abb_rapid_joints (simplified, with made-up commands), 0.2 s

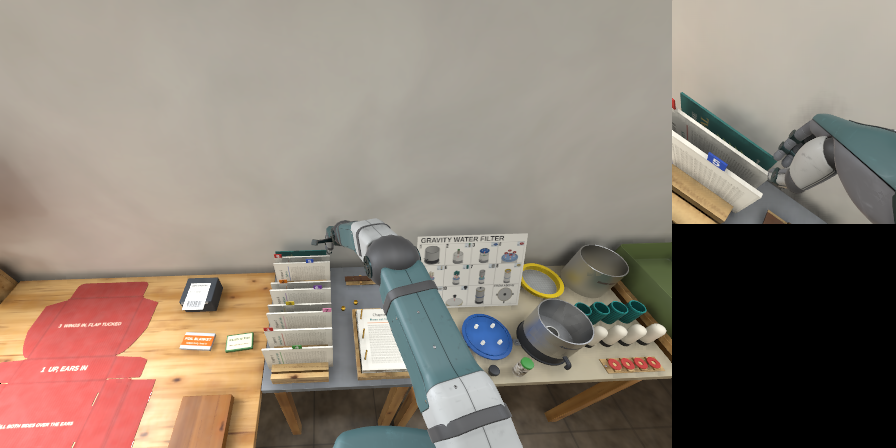R joints -24 75 57 10 16, 734 320 191, -4 17 -99, 98 19 -1, 12, tips 16 33 124, 21 60 125, 4 61 125. Torso joints 873. Base. Camera 21 185 1028, 71 11 -70, 15 -99 0
MoveAbsJ [-23.5,75.4,56.9,10.0,16.1], v10, fine, tool0;
g_MoveTo 12.4;
Set_thumb [15.6,33.0,124.2];
Set_index [21.4,60.4,125.4];
Set_middle [4.3,60.6,124.8];
Set_torso [872.5];
Set_base [0.0,0.0,0.0];

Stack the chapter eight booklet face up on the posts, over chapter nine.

MoveAbsJ [-23.6,78.8,54.3,9.1,16.3], v150, fine, tool0;
g_MoveTo 12.3;
Set_thumb [15.7,32.9,124.2];
Set_middle [4.3,60.6,124.7];
